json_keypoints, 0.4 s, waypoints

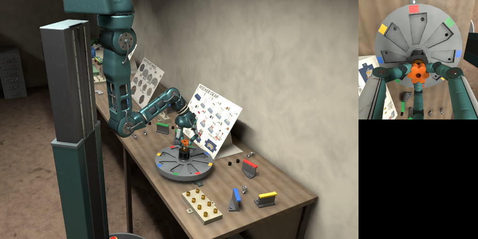R 314 202 144, 0 0 -100, -100 -4 0, 29, tips 0 -22 152, 20 11 152, -20 12 151. Base. Camera 485 -1101 878, -14 89 -42, 99 17 3
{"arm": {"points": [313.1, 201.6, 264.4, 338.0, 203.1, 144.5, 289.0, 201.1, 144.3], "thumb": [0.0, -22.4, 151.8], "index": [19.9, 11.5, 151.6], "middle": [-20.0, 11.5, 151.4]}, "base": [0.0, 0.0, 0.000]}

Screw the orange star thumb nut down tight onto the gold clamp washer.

{"arm": {"points": [313.1, 202.6, 255.4, 330.4, 201.2, 135.5, 296.1, 203.6, 135.4], "thumb": [0.0, -0.7, 140.9], "index": [-7.0, -3.9, 134.7], "middle": [6.8, -3.7, 134.6]}, "base": [0.2, 0.0, 0.000]}
